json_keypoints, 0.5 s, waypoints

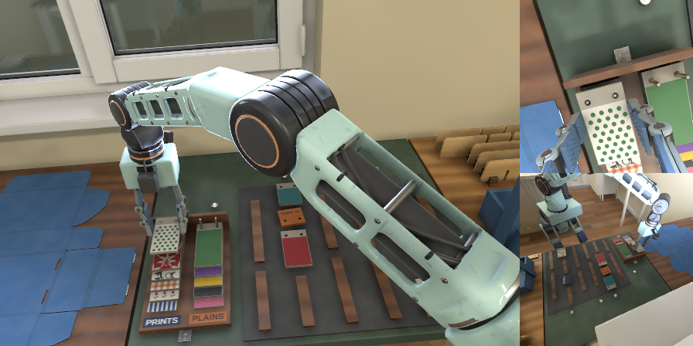R 646 260 88, 0 1 -100, -34 -94 -1, 55. Camera -15 299 703, 73 -28 -62, -40 -91 -5
{"arm": {"points": [645.8, 258.6, 207.9, 658.4, 295.0, 88.3, 633.2, 224.7, 87.6]}}

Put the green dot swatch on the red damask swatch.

{"arm": {"points": [646.0, 258.7, 191.7, 657.2, 291.1, 72.1, 635.0, 229.0, 71.4]}}
